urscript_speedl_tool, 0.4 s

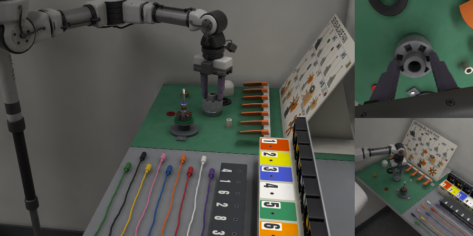R 101 552 1369, 0 100 -1, 83 -1 -56, 45. Base. Camera 1437, -1 42 91, 100 1 0

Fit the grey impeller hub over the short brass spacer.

speedl(in_tool([0.002, -0.002, -0.002, 0.00, 0.00, 0.00]), a=5)
rq_move(254)
set_base([0.000, 0.000, 0.000])
